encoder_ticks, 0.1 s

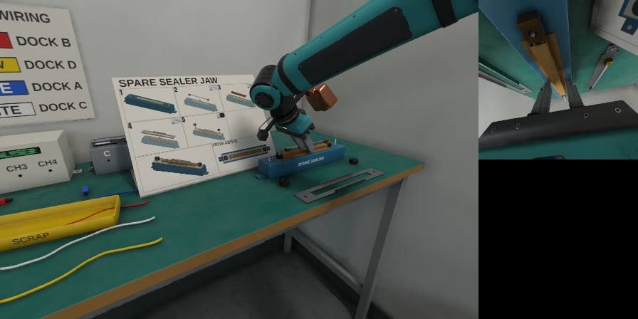R joints -7 3 113 -39 78 116, 632 -73 63, -7 -63 -77, 99 -11 0, 28. Camera 230 461 278, 76 -54 -37, -58 -81 -1
1974,2078,3329,1603,2936,3363,28

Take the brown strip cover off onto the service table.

1974,2079,3328,1603,2937,3363,0
